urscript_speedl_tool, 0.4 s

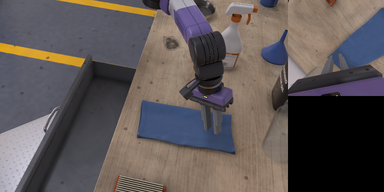R 240 730 568, 24 96 -17, -72 29 63, 22. Camera 972, 4 73 68, 100 -6 0

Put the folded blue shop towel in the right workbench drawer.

speedl(in_tool([0.051, 0.211, -0.066, -0.33, -0.06, -0.66]), a=5)
rq_move(205)
